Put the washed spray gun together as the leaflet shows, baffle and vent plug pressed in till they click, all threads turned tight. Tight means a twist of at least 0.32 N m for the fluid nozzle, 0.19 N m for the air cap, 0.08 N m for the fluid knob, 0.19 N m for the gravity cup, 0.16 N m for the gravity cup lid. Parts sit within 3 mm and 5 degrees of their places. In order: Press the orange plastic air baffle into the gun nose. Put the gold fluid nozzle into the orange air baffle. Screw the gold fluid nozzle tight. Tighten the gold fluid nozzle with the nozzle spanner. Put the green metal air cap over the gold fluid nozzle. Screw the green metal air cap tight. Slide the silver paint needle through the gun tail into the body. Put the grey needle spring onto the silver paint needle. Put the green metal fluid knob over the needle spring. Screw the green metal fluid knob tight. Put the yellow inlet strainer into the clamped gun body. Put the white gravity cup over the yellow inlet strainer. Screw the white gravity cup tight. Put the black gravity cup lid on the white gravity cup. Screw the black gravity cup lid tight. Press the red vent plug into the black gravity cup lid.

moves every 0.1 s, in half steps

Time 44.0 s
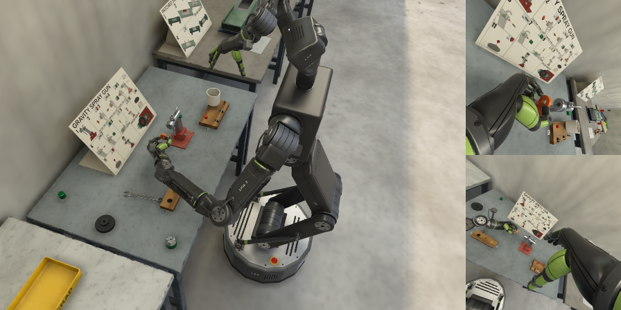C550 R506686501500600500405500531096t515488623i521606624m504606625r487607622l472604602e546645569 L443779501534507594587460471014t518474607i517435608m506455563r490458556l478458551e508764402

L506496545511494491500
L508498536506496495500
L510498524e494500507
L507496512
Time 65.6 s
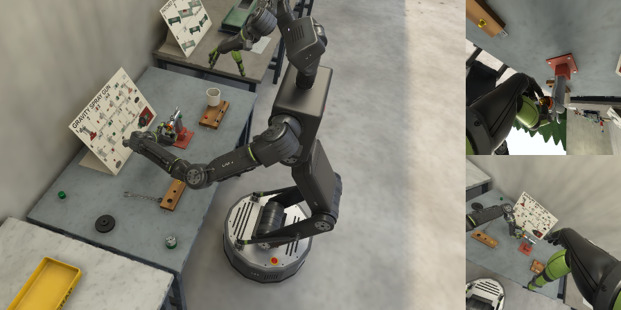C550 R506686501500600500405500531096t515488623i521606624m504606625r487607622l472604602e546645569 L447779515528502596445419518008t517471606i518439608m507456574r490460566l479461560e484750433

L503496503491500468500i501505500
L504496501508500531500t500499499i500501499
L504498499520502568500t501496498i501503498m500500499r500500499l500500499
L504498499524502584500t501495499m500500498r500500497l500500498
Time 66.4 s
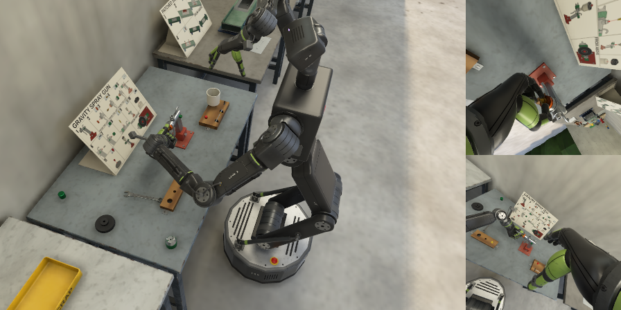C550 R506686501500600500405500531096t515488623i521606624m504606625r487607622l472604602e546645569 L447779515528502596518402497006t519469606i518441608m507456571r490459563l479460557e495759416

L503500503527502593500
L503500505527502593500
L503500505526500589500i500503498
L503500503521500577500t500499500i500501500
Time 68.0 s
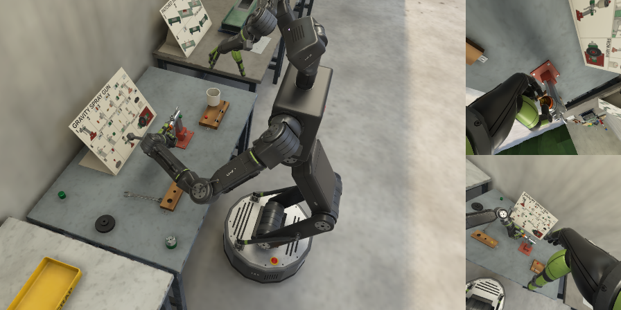C550 R506686501499600500405500531096t515488623i521606624m504606625r487607622l472604602e546645569 L447779515527502596497400503010t518471606i518435608m507456572r490459564l478460558e489754420

L503494503476500410500t500495499m500500498r500500498l501500499
L503496503478500417500t501495498i501504498m500500497l501500497
L503496503480500425500t502494498i501504499m500500497r500500497
L505498504493500473500t502493497i501505498m500500497r499500497l500500498
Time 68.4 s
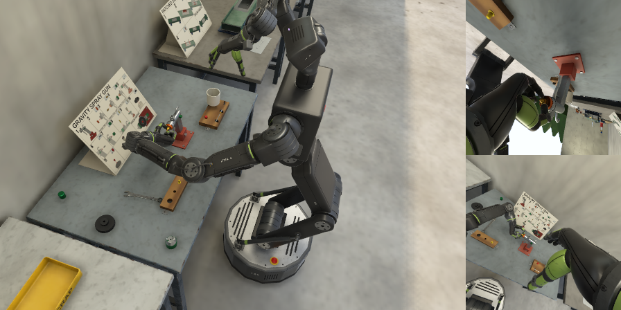C550 R506686501499600500405500531096t515488623i521606624m504606625r487607622l472604602e546645569 L447779515528503596434428522006t517469606i518440607m507456570r491460563l479461556e482746437

L505500504511500534500t501493497i501506498m500500497
L505502504521502571500t501493497i501507497r500499498l500499498
L505502504524502584500t501492496i501508496m500500498r500499498e531530422
L505502506526502591500i501508496
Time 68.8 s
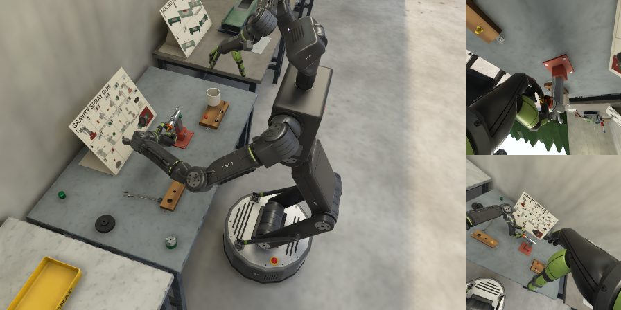C550 R506686501499600500405500531096t515488623i521606624m504606625r487607622l472604602e546645569 L447779515528503596468406512006t518469607i518440607m507456567r490459560l479460554e486751425

L505502506527502595500t500491495i502509495m500500498r500499498l500499499
L503502505528502596500
L503502505528502596500t500490495i502510495m500499498l500499499
L503502505527502595500
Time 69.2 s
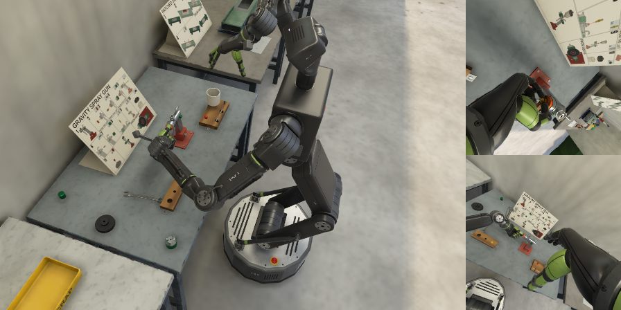C550 R506686501499600500405500531096t515488623i521606624m504606625r487607622l472604602e546645569 L447779515528502596536407491006t518468606i518440608m507456565r490458558l478459553e496759412

L502502507527502595500t500488494i502512494r500499498l500500499
L502502507526502591500t500493497i501507497r500499499
L503502505523500579500t500499499i500501499r500500501l500500501
L502500507519500570500t500502500i500498500m500500501r500501501l500500501
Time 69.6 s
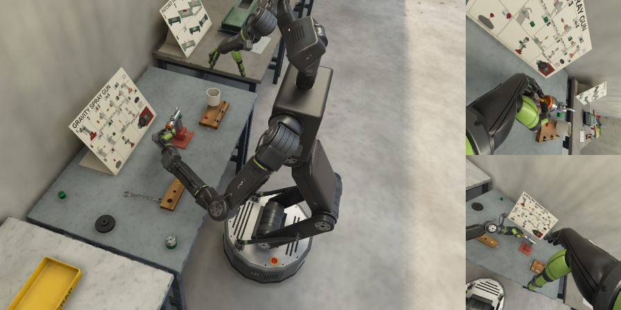C550 R506686501500600500405500531096t515488623i521606624m504606625r487607622l472604602e546645569 L446779515529501596583450476006t518468606i518439608m507455564r490457557l478459552e508768410

L503502505515500554500t500504500i500497500e550550542
L501502502508498529500
Lt500501500i500497500m500501500
Lm500501502r500500502l501500501
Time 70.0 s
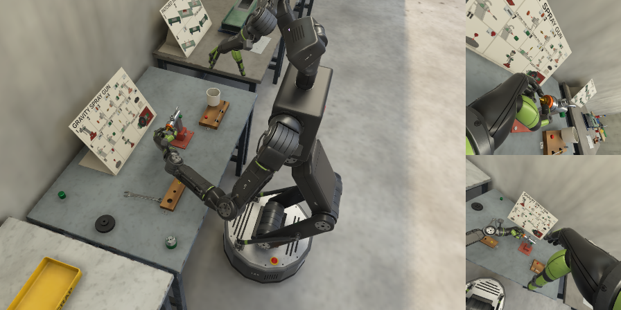C550 R506686501500600500405500531096t515488623i521606624m504606625r487607622l472604602e546645569 L446780516528502596593474473011t518472606i518436608m507455565r490458558l478459553e515775415

hold
Lt499500500m500500503l501501502
L502496501499500498500i499500500m500500505r500500502l500502503
L504496501494500477500m500500505l500501503
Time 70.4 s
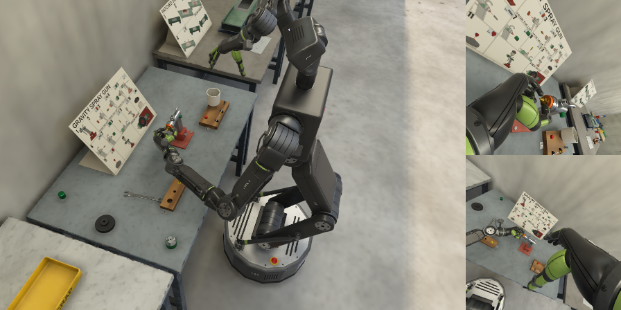C550 R506686501500600500405500531096t515488623i521606624m504606625r487607622l472604602e546645569 L446780516528502596593473473011t518471606i518435607m507456569r490458561l479460555e514774415

L504496501487500452500m499500504r500500502l500502503e454454464
L504498499481500436500m499500503r500500502l501501502
L504496499479498423500m500500502l500500502
L504498501476498412500r499500502
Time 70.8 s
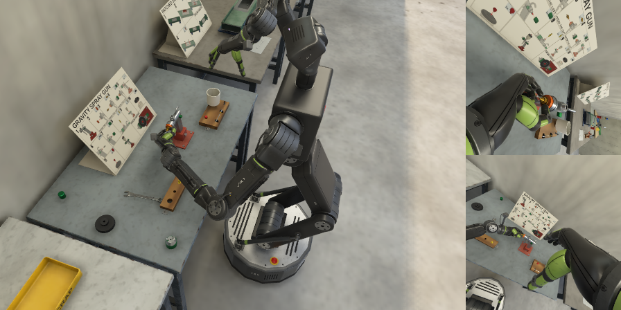C550 R506686501499600500405500531096t515488623i521606624m504606625r487607622l472604602e546645569 L447780516528501596571433480010t517471606i517435608m506456574r490458563l479461558e504765409

L504496501473498407500l500500501
L504496501473498407500
L504494501473498407500r500501501
L503494503475500405500i500501500r500501502
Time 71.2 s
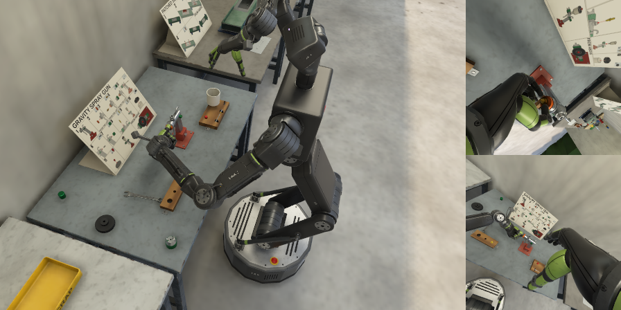C550 R506686501499600500405500531096t515488623i521606624m504606625r487607622l472604602e546645569 L447780515527502596511401499011t517471606i517435608m506456574r490459565l478461560e493756416

L503494503475500407500t500497499i500503499r500501501
L503492503474500409500t501495498i501504498m500500497r500500498l501499498
L503494503477500414500t501495499l501500497
L503496505479498421500t501495499i501503499m500500497r500500497l501500497
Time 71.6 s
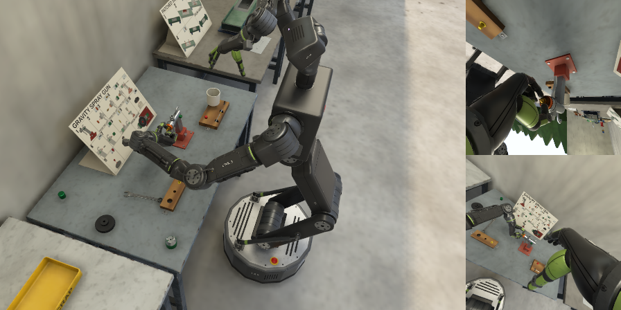C550 R506686501499600500405500531096t515488623i521606624m504606625r487607622l472604602e546645569 L447779515528503596447417518007t517470606i518438606m507456572r490459564l479461558e484749432

L505498504489500457500t501495499m500500497r500500497l500500498
L507500504505502518500t501494498i500503500l500499498
L508502502518502561500t501494498i500503500m500500498r500499498
L508502502524502582500t501493497i501504499m500500498r500499498l500499498e530532417
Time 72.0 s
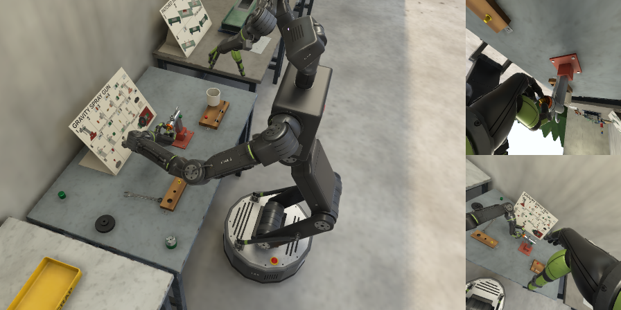C550 R506687501500600500405500531096t515488623i521606624m504606625r487607622l472604602e546645569 L447779515528503596443420519005t518468606i519440606m507456569r490459561l479460555e484749431

L507502504526502589500t500491496i501505498
L507504504527502593500t500490496i501506498m500500498
L505504504527502595500r500499499
L505504506527502595500t500489495i501507497r500499498l500500499
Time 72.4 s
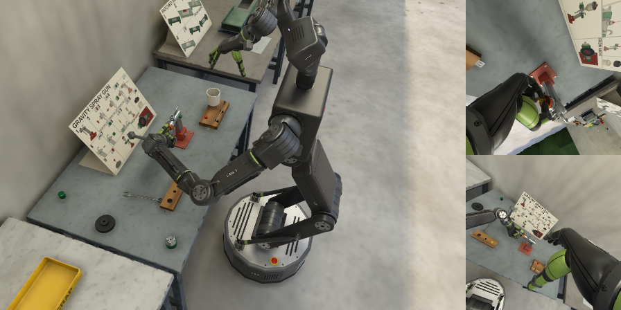C550 R506686501499600500405500531096t515488623i521606624m504606625r487607622l472604602e546645569 L447779515528502596514401498004t519468607i519441607m507456566r490458559l478459554e493756415

L505504506527504595500i501508496m500499499
L505504506527504595500t500488494m500499498l500499499
L505504506527502593500t500490496i501507497m500500499
L505504506524500582500t500497499i501502499m500501500l501500500
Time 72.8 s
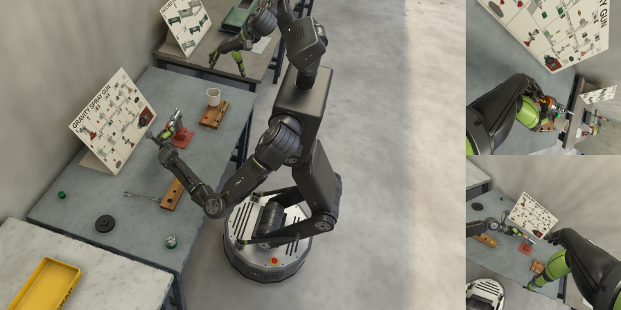C550 R506686501500600500405500531096t515488623i521606624m504606625r487607622l472604602e546645569 L446779515529501596573435479005t519468607i518441607m507455565r490458558l478459553e505765409

L505504506519500570500t500501500i500499500m500501501l500501501
L503504505515500554500t500504501i500497500
L505502506502498509500i499496500m500500501e516518515
L505500504490498464500t500503500
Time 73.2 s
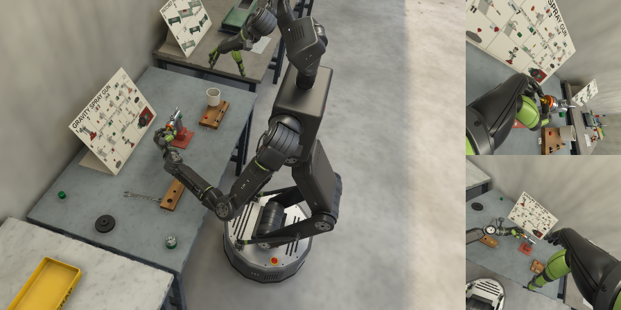C550 R506686501500600500405500531096t515488623i521606624m504606625r487607622l472604602e546645569 L446780516529501596590467473007t519470607i519439606m507456565r490458558l478460553e512772413

L504496501484498439500t500502500
L504494501480498425500
L504496501475498414500
L504496501473498407500t500501500
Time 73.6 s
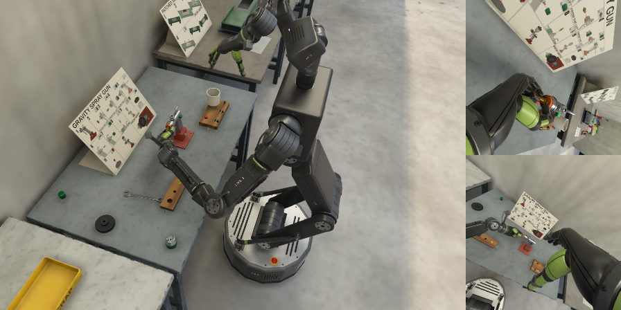C550 R506686501500600500405500531096t515488623i521606624m504606625r487607622l472604602e546645569 L447780516529501596558420484010t518472606i518436606m507456566r490458558l478460553e502764411

L504494501473498405500
L504494501473498407500t500499500i500499501m500500502r500500502l501500502
L503494503473498407500t499497500m500500508r500502508l501501506
L503494503475498407500t499496499i500502500m500500507r500502507l501501505
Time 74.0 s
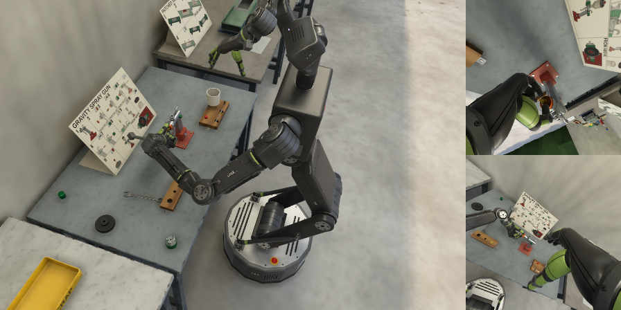C550 R506686501499600500405500531096t515488623i521606624m504606625r487607622l472604602e546645569 L447779515527502596492400505010t518471607i518436607m507457569r490459561l478460556e491756420

L503494503475500407500t499495498i500505499m500500501r500501502l501500501
L503496503477500414500t500497498i500503499r500499498l501500498
L503496505479500423500t501496498i501503499m500500497
L503498503492500464500t501495498i500503499r500500498l500500498
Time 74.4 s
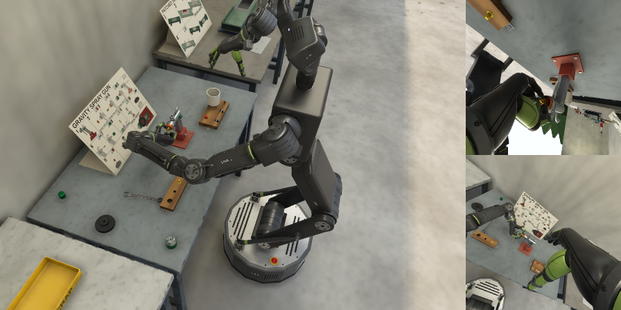C550 R506686501499600500405500531096t515488623i521606624m504606625r487607622l472604602e546645569 L447779515528503596440422520007t517470606i518439606m507457570r490459563l479460557e483748437

L505500504508500523500m500500498r500500498
L506502502519500564500t501495498i500505498
L506502502524502584500t501494498i501506498m500500498l500499499e531534422
L506504502526502591500i501506497r500499499l500499499
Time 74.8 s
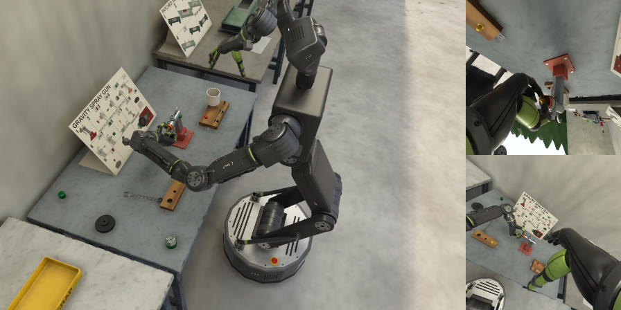C550 R506686501499600500405500531096t515488623i521606624m504606625r487607622l472604602e546645569 L447779515528503596464407513005t518468606i518439607m507456568r490459561l478460555e487752427

L505504504527502595500t500493497i501507497m500499498r500499498l500499499
L505504504527502595500t500492496l500500499
L503504503527504595500i502508496l501500499
L503504505527504595500t500491496i502508495m500500499r500500499l501500499
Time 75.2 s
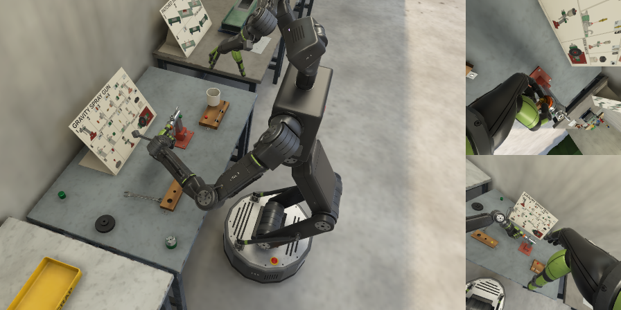C550 R506686501499600500405500531096t515488623i521606624m504606625r487607622l472604602e546645569 L447779515528502596533406492006t518468606i518439608m507456566r490458559l478459554e497760414

L503502505527502595500i502509495r500499498l500500499
L503502505527500593500t500493497i501507496m500500499r500500499
L501502504524500582500t500498499i500502499m500500501r500500501
L501502504521500571500t500502500i500499500m500500501l500500501
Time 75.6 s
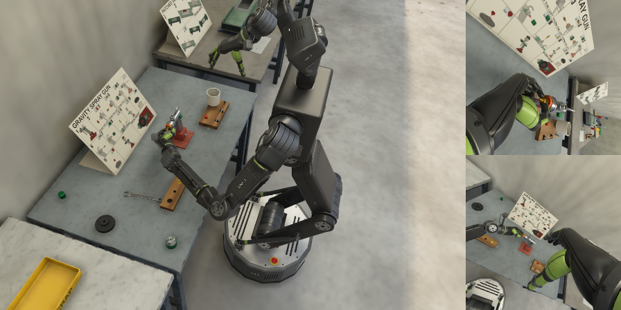C550 R506686501500600500405500531096t515488623i521606624m504606625r487607622l472604602e546645569 L447779515529501596582448476006t519468606i518439607m507456565r490458558l478459553e509769411

L501502504516500559500t500504500i500497500
L501500502508498536500
Lt500501500i500497500
hold
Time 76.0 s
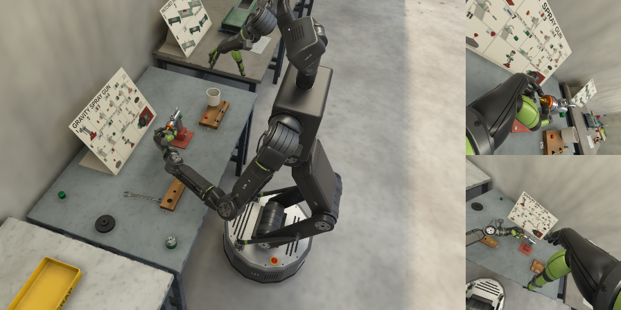C550 R506686501500600500405500531096t515488623i521606624m504606625r487607622l472604602e546645569 L446780516528502596593474473011t519472606i518436607m507456566r490458559l478459554e515775415

hold
L502498501t499500500i499500500m500500502r500501501l501500501
Lm500501505r500500502l501502503
L504498501495500480500m500501505r500500502
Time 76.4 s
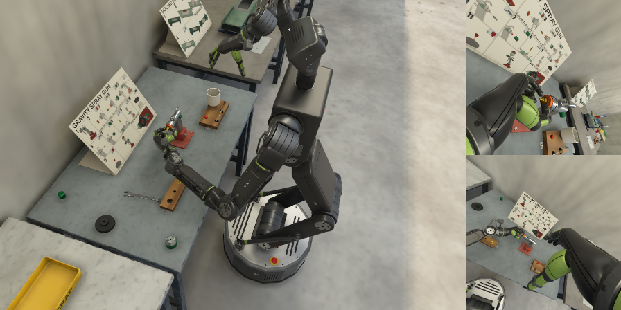C550 R506686501499600500405500531096t515488623i521606624m504606625r487607622l472604602e546645569 L446780516528502596593474473010t518471606i518435607m507456569r490459560l479460555e515775415

L504496501488500455500m500500505r500500502l500501503e468470474
L504496501484498441500r500500502
L504496501479498427500l500500502
L504496501475498414500r500500502
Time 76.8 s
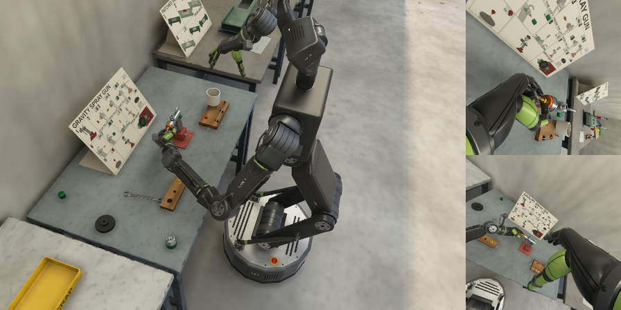C550 R506686501499600500405500531096t515488623i521606624m504606625r487607622l472604602e546645569 L447780516528501596579442478010t518471606i518435607m507456573r490458563l478461558e507768411

L504496501473498407500l500500501
L504496501473498405500r500500502
L504494501475500405500r500501501
L504494501475500407500i500503500m499500501r500501502l501500501
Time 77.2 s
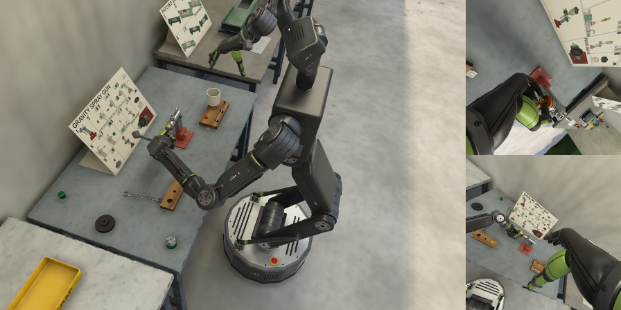C550 R506686501499600500405500531096t515488623i521606624m504606625r487607622l472604602e546645569 L447780515528502596514401498010t518471606i518435607m507456573r490459565l478461559e494759417

L503494503475500407500t500498500i500502500m499500500r500501501l501500500
L503494503475500407500t500493498i501505498m500500498r500500498l500499498
L503494503475500414500t501489496i502508496m500500497l501500497
L503496503478500419500t502488495i502510495m500500497r500500497l501500497
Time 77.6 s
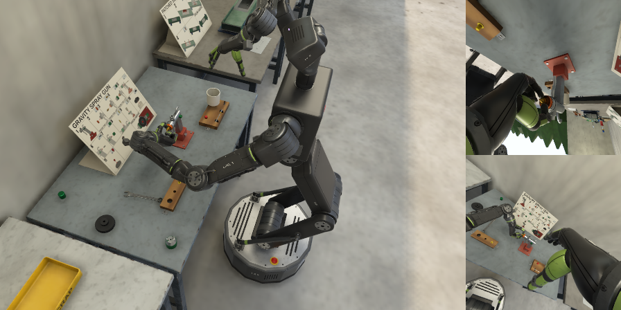C550 R506686501499600500405500531096t515488623i521606624m504606625r487607622l472604602e546645569 L447779515528503596449415517006t517469606i519439606m506456572r490459564l479461557e485751432

L505498504486500448500m500500497r500500497l501500498
L505500504503500505500t502487495i501510496m500500497l500500498
L505502504515500554500m500500497r499500497l500500498
L505502504523500579500t502488494m500500497l500500498e529534423
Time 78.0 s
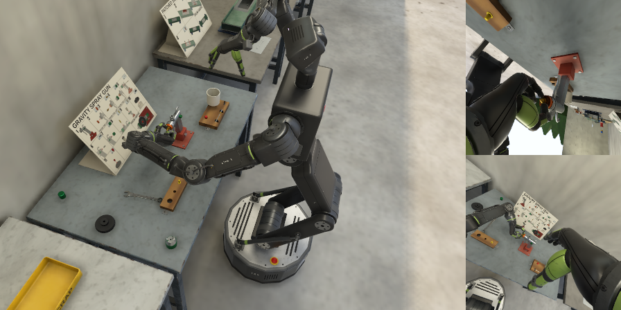C550 R506686501500600500405500531096t515488623i521606624m504606625r487607622l472604602e546645569 L447779515528503596447417518005t517468607i518440607m506456568r490460561l479461555e485750433

L505502504526502589500i502510495m500500497r500500497l500499498
L505502506527504593500
L503504505527502595500m500500497r500499498l500499498
L503504505527502595500
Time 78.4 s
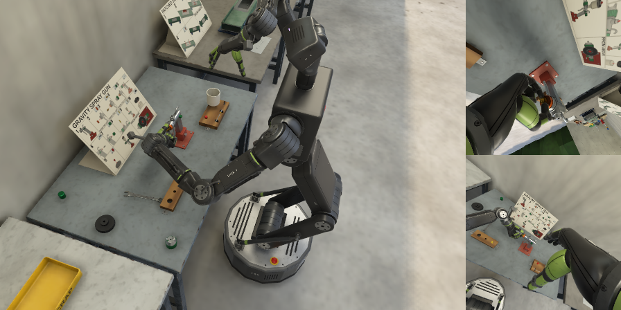C550 R506686501499600500405500531096t515488623i521606624m504606625r487607622l472604602e546645569 L447779515528502596511401499005t518468607i518440607m506456565r490459558l479460552e493758417

L503502505527502593500
L502502507527502593500t499488494i502510494m500499499r500499499l500499499
L502502507527502595500t500490495i502509495
L500500506523502586500t500496498i501504498
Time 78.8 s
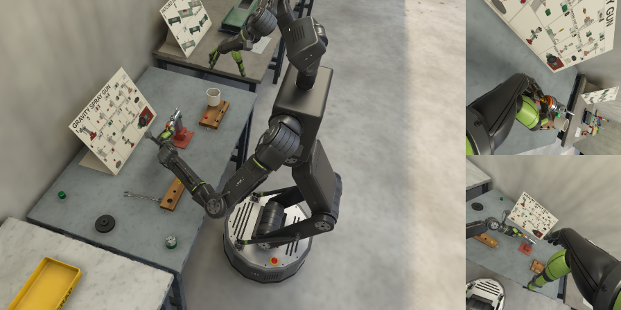C550 R506686501500600500405500531096t515488623i521606624m504606625r487607622l472604602e546645569 L447779515529502596571432480006t519468606i518439607m506455563r490458557l478459551e505767411

L501500504521500573500t500501500i500499500m500501501r500501501l500501501
L501500504520500562500t500503500i499497500
L503500505506498523500t500504500e506504500
L503498503492498471500
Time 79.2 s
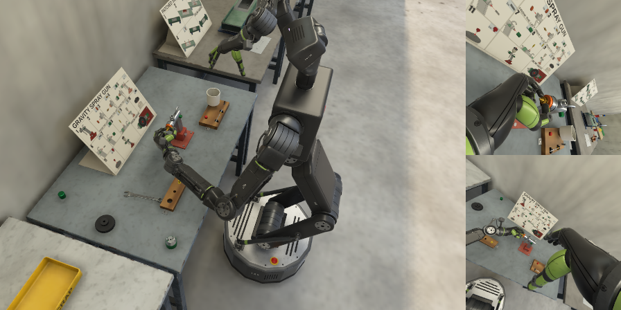C550 R506686501500600500405500531096t515488623i521606624m504606625r487607622l472604602e546645569 L447780516529502596590466474008t519470606i518437607m506456563r490459558l478460552e512772413

L504496501484498441500
L504496499480498425500t500501501i500499500
L506496502475498414500
L504496501472498409500i500499500m500500501r500500501
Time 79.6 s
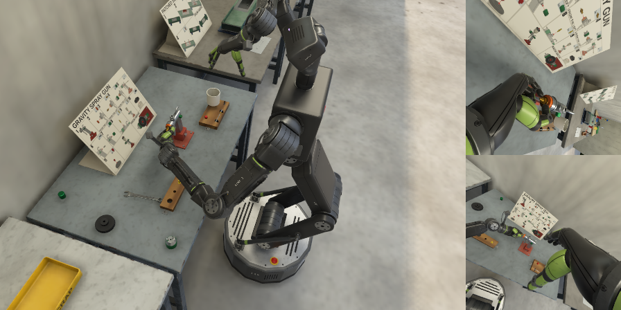C550 R506686501500600500405500531096t515488623i521606624m504606625r487607622l472604602e546645569 L447780516528501596560422483010t518472606i518436607m506456563r490459558l478460552e501762410

L504496501473498407500m500500502l501500501
L503496503473498405500r500500501
L503494503473498405500t499496500i500502501m500500510r500500508l501501507
L503492503473500407500t499497499i500502499m500500509r500500507
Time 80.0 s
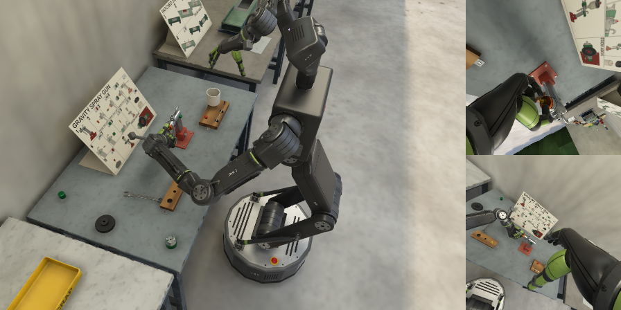C550 R506686501499600500405500531096t515488623i521606624m504606625r487607622l472604602e546645569 L447780515527502596495400504010t518472606i518436608m506457568r490460561l479460554e490755419

L503494503475500407500t500496499i501503499m500500504r500500503l500500503
L503496503478500412500t501496498i501503498m500500498r500500498l500500499
L503496503479498421500l500500498
L503496503487500452500t501495498i500503499m500500498r499499498l500500498
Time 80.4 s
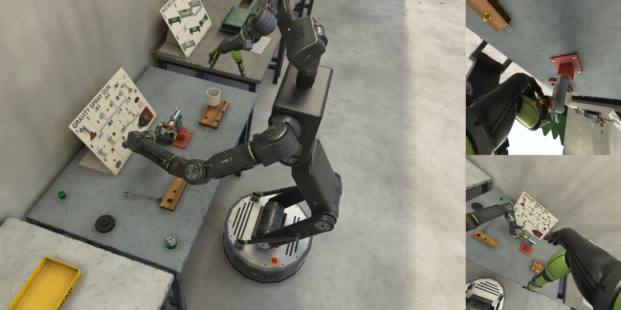C550 R506686501499600500405500531096t515488623i521606624m504606625r487607622l472604602e546645569 L447779515528503596437425520006t517469606i519439606m506457571r491460563l479461557e483747436

L505500504503500511500t501494499i500503500m500499498r499499498e500500487
L506500502517502557500t501494498i500504499m500499498r500499498l500499498
L506502500523502579500t501494498i501506498m500500498r500500498
L506502502526502589500t500492497i501506497m500500498
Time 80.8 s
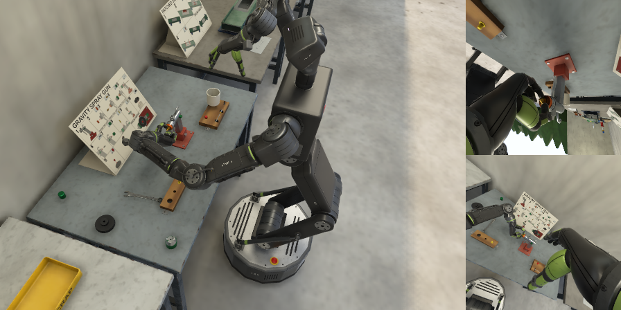C550 R506686501500600500405500531096t515488623i521606624m504606625r487607622l472604602e546645569 L447779515528503596461409514006t518469606i518439607m506456568r490459561l478460555e485750427

L505502504527502595500i502507497r500500498l500500499
L505502504527502595500t499491496i501508496m500500498
L503502503527502595500t499494498i501505498m500500499
L503502503527502595500
